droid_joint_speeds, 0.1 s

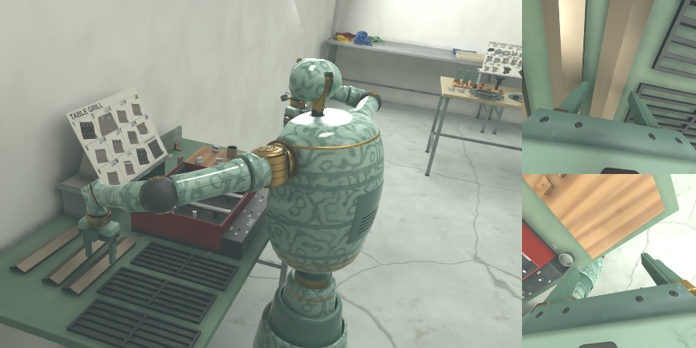R joints 124 81 -106 119 137 -118 78, 390 -395 240, 1 0 -100, -1 -100 0, 110. L joints 86 73 -100 80 113 -80 -41, 457 523 41, 0 0 -100, -95 -32 0, 72. Torso joints 308. Base. Camera -605 1253 925, 52 -75 -42, -79 -60 10

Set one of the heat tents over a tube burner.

[-0.01, 0.00, 0.00, -0.01, -0.01, 0.01, -0.02, 0.00, -0.16, -0.07, -0.01, -0.02, -0.19, 0.27, -0.02, 0.35, 0.000, 0.000, 0.000, 0.00]
